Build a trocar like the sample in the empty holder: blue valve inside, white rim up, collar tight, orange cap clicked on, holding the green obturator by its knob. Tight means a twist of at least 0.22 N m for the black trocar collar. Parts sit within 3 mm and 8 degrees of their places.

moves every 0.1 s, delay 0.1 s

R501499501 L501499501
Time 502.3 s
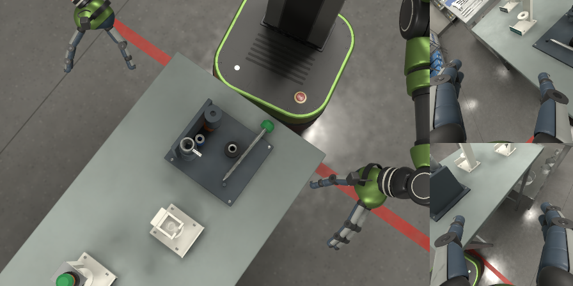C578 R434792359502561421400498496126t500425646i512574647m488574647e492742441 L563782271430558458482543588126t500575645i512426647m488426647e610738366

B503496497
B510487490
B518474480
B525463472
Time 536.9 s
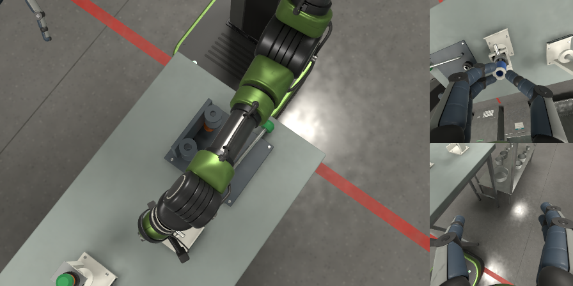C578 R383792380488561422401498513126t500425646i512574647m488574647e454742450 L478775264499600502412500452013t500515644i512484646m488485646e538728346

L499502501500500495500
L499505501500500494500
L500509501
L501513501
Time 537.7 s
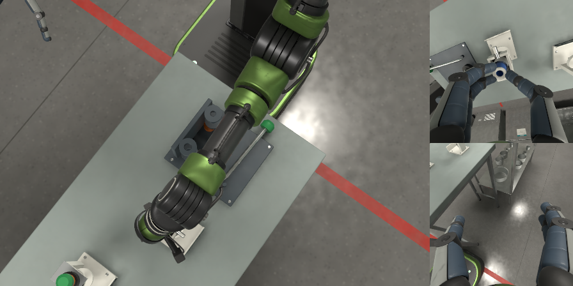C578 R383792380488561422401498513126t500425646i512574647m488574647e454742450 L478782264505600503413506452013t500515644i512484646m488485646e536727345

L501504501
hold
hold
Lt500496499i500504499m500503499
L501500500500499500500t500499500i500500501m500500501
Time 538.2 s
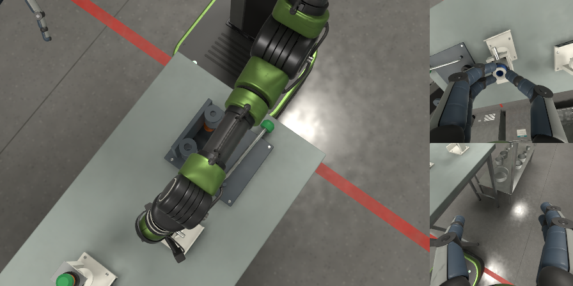C578 R383792380488561422401498513126t500425646i512574647m488574647e454742450 L478783264505600503413506452013t500515644i512484646m488485646e536727345

Lt500501500i500498500m500498500
L501498501t500502500i500497500m500497500
L502488502498499501500t500504500i500496500m500496500
L504477506496499502500t500508500i500493500m500492500
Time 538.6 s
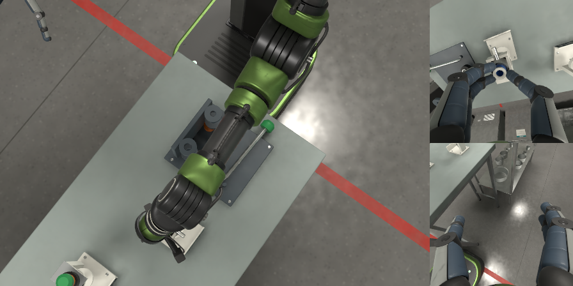C578 R383792380488561422401498513126t500425646i512574647m488574647e454742450 L478783264505600503413506451018t500517645i512481646m488483646e536727345

L511477517491499506500
L518486531486499509500i500497500m500496500
L524500540483499512500t500510500i500491500m500490500
L526511544482499513500t500510500i500491500
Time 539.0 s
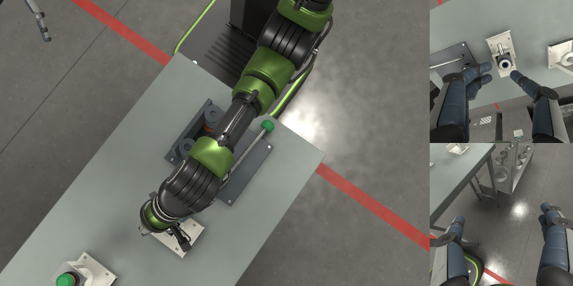C578 R383792379488561422401498513126t500425646i512574647m488574647e454742450 L481777270498600490414493450032t500525645i512476646m488476646e545737360

L527522547484499511500m500492500
L528531548488499508500
L527537546498499501500
L524540541507499495500
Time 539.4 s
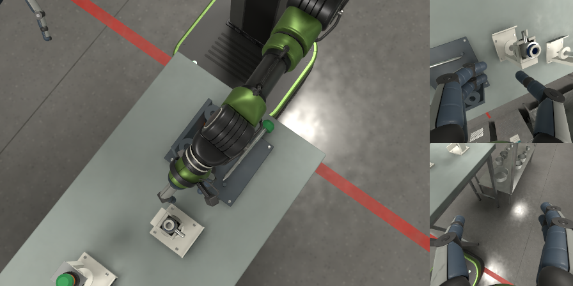C578 R383792380488561422401498513126t500425646i512574647m488574647e454742450 L490784286486595473416474452049t500534645i512467646m488468646e560744384

L519539532514499489500
L514538525517499487500
L511537518518499486500
L508536513518499487500
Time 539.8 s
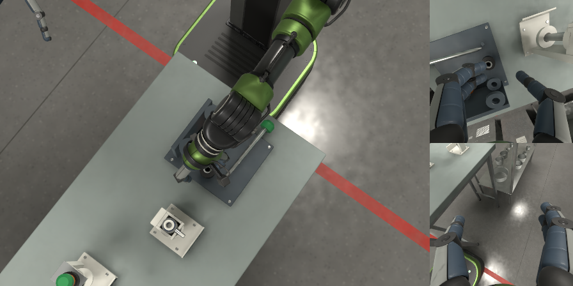C578 R383792380488561422401498513126t500425646i512574647m488574647e454742450 L496799297498599489415492448050t500534645i512467646m488467646e560745384

L505534509515499489500
L503530505511499492500
L502520503507500495500
hold
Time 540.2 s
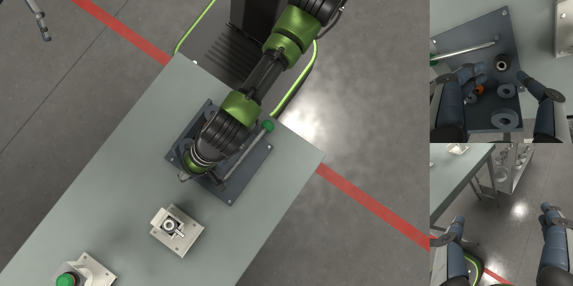C578 R383792379488561422401498513126t500425646i512574647m488574647e454742450 L498810301511599506416512447050t500534645i512467646m488467646e555743377

hold
hold
hold
L501508499
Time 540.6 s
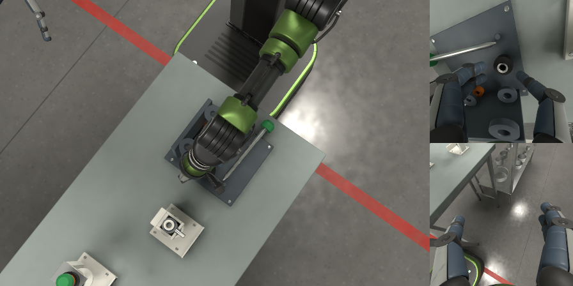C578 R383792380488561422401498513126t500425646i512574647m488574647e454742450 L498812301512599508416514448050t500534645i512467646m488467646e555743377

L501516498t500498500i500502500m500502500
L501521498t500497500i500503500m500503500
L501520499
L501514500t500490500i500510500m500510500
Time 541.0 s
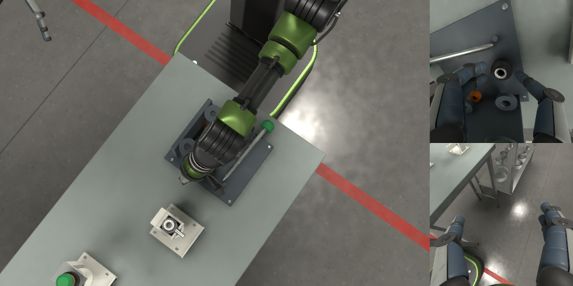C578 R383792380488561422401498513126t500425646i512574647m488574647e454742450 L498818300512599508416514448046t500532645i512469646m488469646e554743375

L501508500t500498500i500502500m500502500
Lt500492499i500506499m500506499
Lt500500501i500505500m500504500
L501500501t500502501i500504500
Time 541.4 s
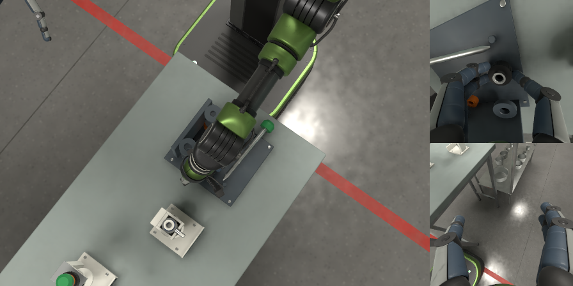C578 R383792380488561422401498513126t500425646i512574647m488574647e454742450 L498820300512599508416514448034t500527645i512475647m488475647e553743375

Lt500498500i500502500m500502500
Lt500491497i500506498m500506498
L501499501t500484495i500510497m500510497
L501488501i500510497
L500474499500499500500t500485496i500512497m500511497
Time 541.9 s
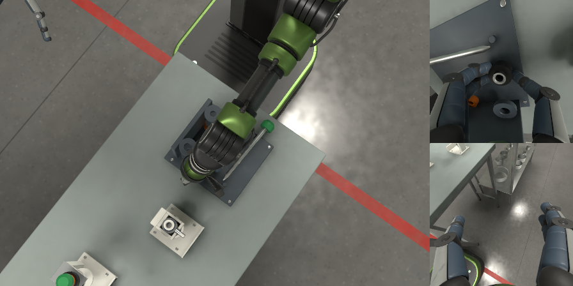C578 R383792379488561422401498513126t500425646i512574647m488574647e454742450 L498819300512599508416514448031t500524644i512475646m488476646e554743375

L497457494500497500500m500512497
L494446488500496500500
L489441479500494500500
L485443472500494500500
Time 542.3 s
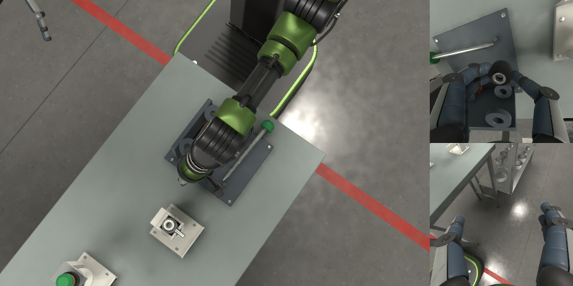C578 R383792380488561422401498513126t500425646i512574647m488574647e454742450 L496802296511599508418514444031t500524645i512476646m488476646e552742373

L481447466500493500500
L479450461500493500500
L477454458500493500500
L476457455500493500500
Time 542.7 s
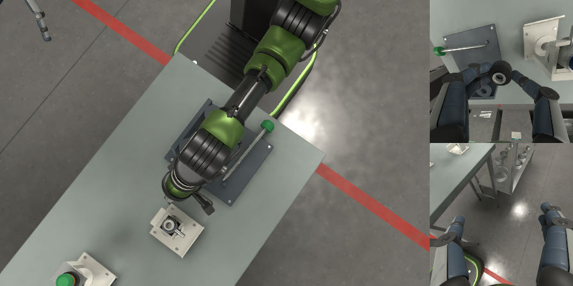C578 R383792379488561422401498513126t500425646i512574647m488574647e454742450 L489785283510599509423514438031t500524645i512476646m488476646e544737361

L475463453500493500500
L475472453500494500500
L480490463500496500500
L487506476500497500500
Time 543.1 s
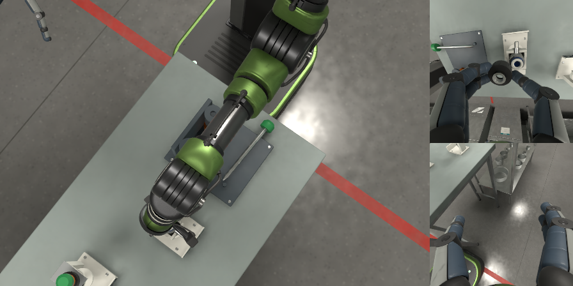C578 R383792380488561422401498513126t500425646i512574647m488574647e454742450 L480775267510599510428515432031t500524645i512476646m488476646e534726345

L494511489
hold
hold
hold
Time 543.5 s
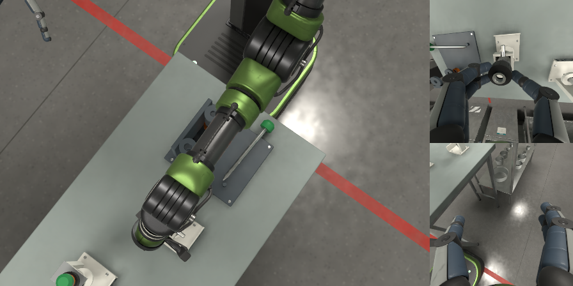C578 R383792380488561422401498513126t500425646i512574647m488574647e454742450 L478778264510599511429515431031t500524645i512476646m488476646e533724343

L501500501499500500500
L501500500
hold
hold
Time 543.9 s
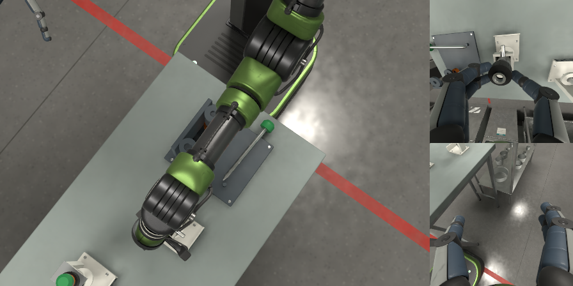C578 R383792380488561422401498513126t500425646i512574647m488574647e454742450 L478778264510599510429514431031t500524645i512476646m488476646e533724343

L501502500499500501500
L501505500
L502507501
L502508501500500501500
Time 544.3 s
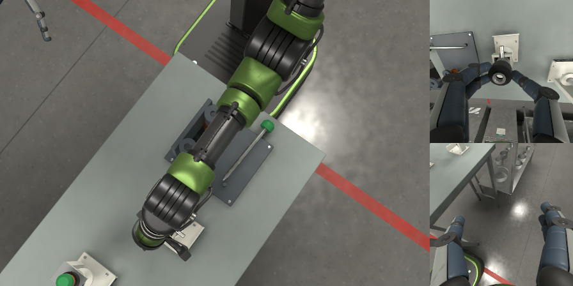C578 R383792380488561422401498513126t500425646i512574647m488574647e454742450 L478780264509599509429513431031t500524645i512476646m488476646e533725343

L501509501
L501509500500504501500
L501506501500523500500
L501502502500545500500
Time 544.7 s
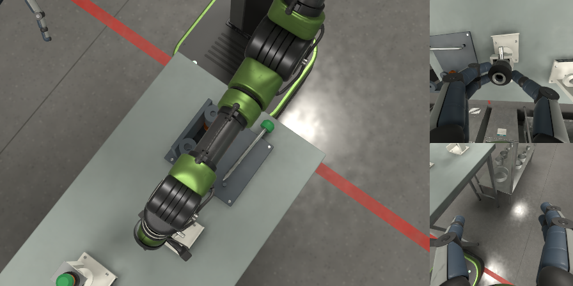C578 R383792380488561422401498513126t500425646i512574647m488574647e454742450 L478783264511599508419513442031t500524645i512476646m488476646e533725343

L500500502500560500500
L500500502500566500500
L499500502500568500500
L500500502500569500500
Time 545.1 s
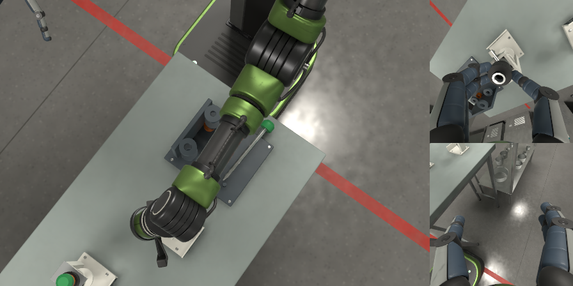C578 R383792380488561422401498513126t500425646i512574647m488574647e454742450 L478783264514599499401514506031t500524644i512475646m488476646e532721338

L501500502501568500500
L501500502501568500500
L502500501501568500500
L502500501501568500500
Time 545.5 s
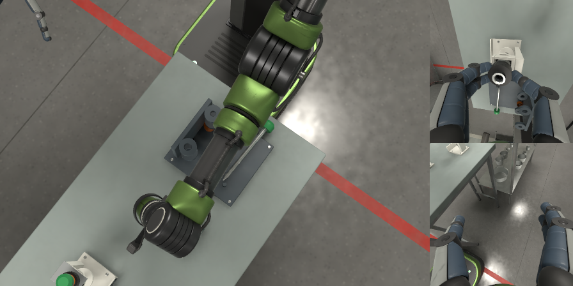C578 R383792380488561422401498513126t500425646i512574647m488574647e454742450 L478783265509599489438515577031t500524644i512476646m488476646e528712331

L503500501501568500500
L503500501500568500500
L503500501500568499500
L503500500500569499500
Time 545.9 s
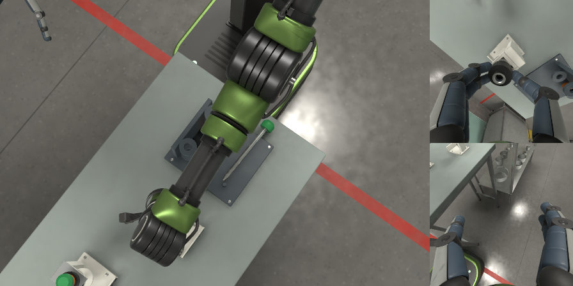C578 R383792380488561422401498513126t500425646i512574647m488574647e454742450 L479783265497599486514515598031t500524645i512476646m488476646e523702326

L503500500500569499500
L503500500500568499500
L502500499499568499500
L502500499499568499500
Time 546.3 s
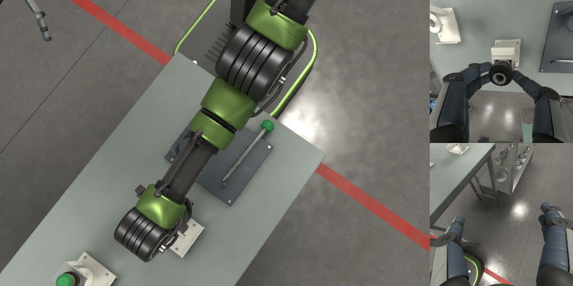C578 R383792380488561422401498513126t500425646i512574647m488574647e454742450 L479783264488599493582514556031t500525645i512476646m488477646e519701327

L501500499499568499500
L501500499499568500500
L500500498499569500500
L500500498499569500500
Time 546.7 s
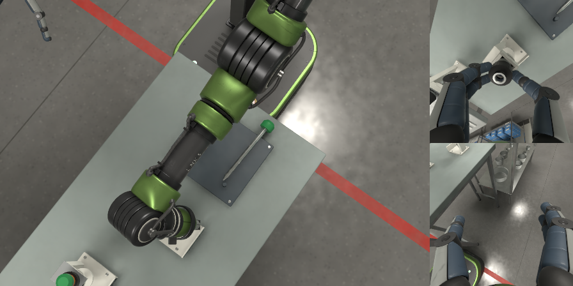C578 R383792380488561422401498513126t500425646i512574647m488574647e454742450 L479783264486599506594515468031t500525645i512476646m488477646e521711334

L500500498498568500500
L499500499498568500500
L499500499498568500500
L499500499499568501500
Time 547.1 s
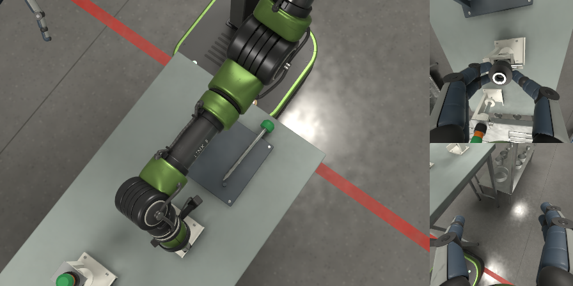C578 R383792380488561422401498513126t500425646i512574647m488574647e454742450 L479783264493599513549515414031t500525645i512476646m488477646e526719340

L499500500499568501500
L499500500499565501500t500489497i500508498m500508498
L499500500499546501500t500496499i500503499m500503499
L500500500499525501500t500501500i500499500m500499500
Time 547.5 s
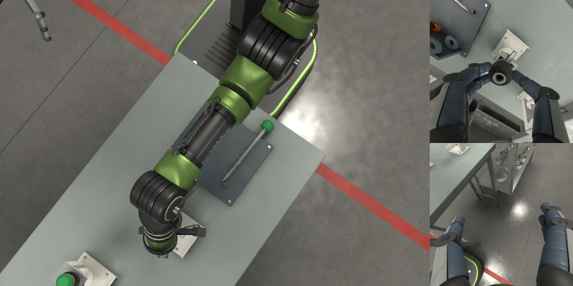C578 R383792380488561422401498513126t500425646i512574647m488574647e454742450 L478783264504599514477515404032t500525645i512475647m488476646e530724343

Lt500502500i500498500m500498500
Lt500504500i500498500m500498500
Lt500505500i500497500m500497500
Lt500505501i500495500m500494500
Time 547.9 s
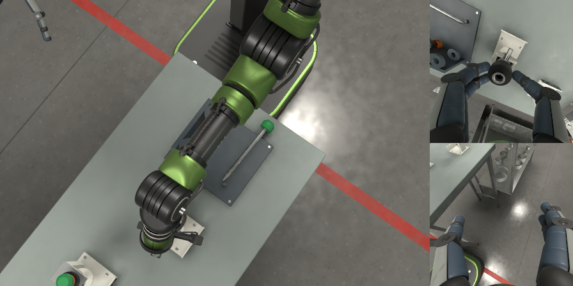C578 R383792380488561422401498513126t500425646i512574647m488574647e454742450 L478783263505599513469514406040t500529645i512472647m488472647e531724344

Li500495500m500495500
L502499501500496500500i500497500m500497500
L502499501500477500500t500501500i500499500
L502499501500456500500t500501500
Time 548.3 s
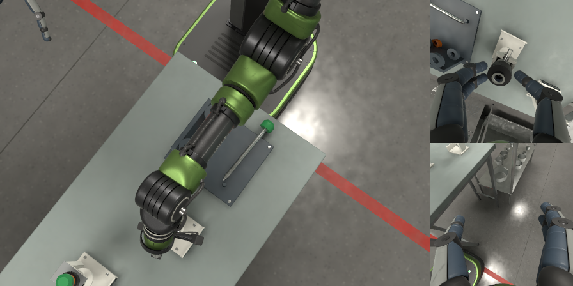C578 R383792380488561422401498513126t500425646i512574647m488574647e454742450 L478783264503599514477514404046t500532646i512468647m488469647e531724344

L502499501500440500500
L502498501499435500500
L503499501499433500500
L502498501499433499500
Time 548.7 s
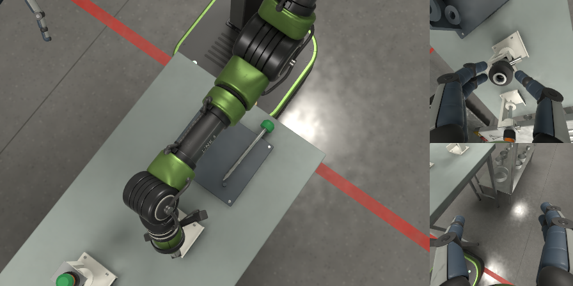C578 R383792380488561422401498513126t500425646i512574647m488574647e454742450 L479783264492599512549515414047t500532646i512468647m488469647e527720341

L502499502500433499500
L502499502500433499500
L502499502500433500500
L502498501500433500500
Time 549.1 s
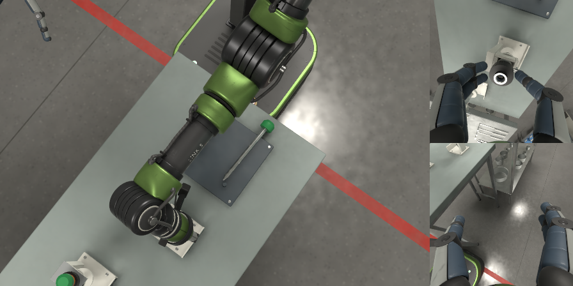C578 R383792380488561422401498513126t500425646i512574647m488574647e454742450 L478783264486599503596515477047t500532646i512468647m488469647e522712335

L502498502500433500500
L502498502501433499500
L502499503501433500500
L502498502501433500500
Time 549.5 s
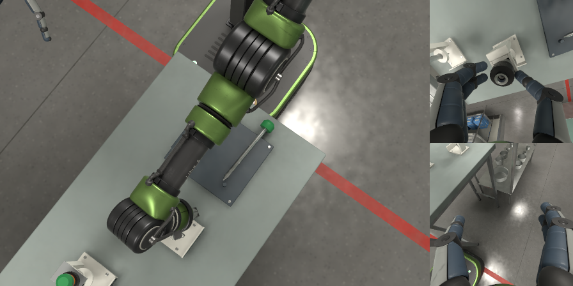C578 R383792380488561422401498513126t500425646i512574647m488574647e454742450 L478783264489599490576515563047t500532646i512468647m488469647e519700327

L502498503501433500500
L502497502500433500500
L502498503500433500500
L501499503500433500500
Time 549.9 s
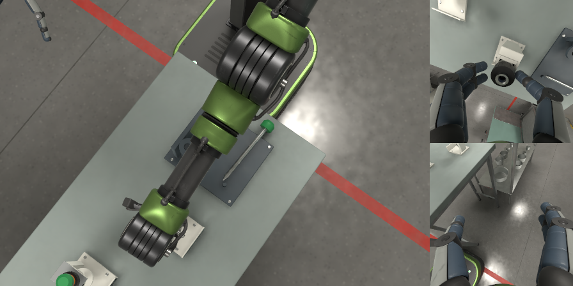C578 R383792380488561422401498513126t500425646i512574647m488574647e454742451 L478783264498599485516515598047t500532646i512468647m488469647e522701325

L501499502500433501500
L501499501500433501500
L501499501500433501500
L501499501500433501500
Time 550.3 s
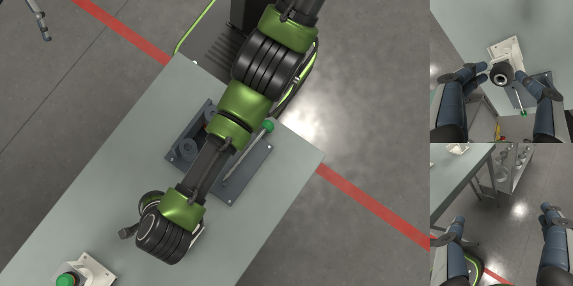C578 R383792380488561422401498513126t500425646i512574647m488574647e454742450 L478783264510599488440515579047t500532646i512468647m488469647e528711330

L501499501500433501500
L500499500500433501500
L500499500500434501500
L500500500500434501500
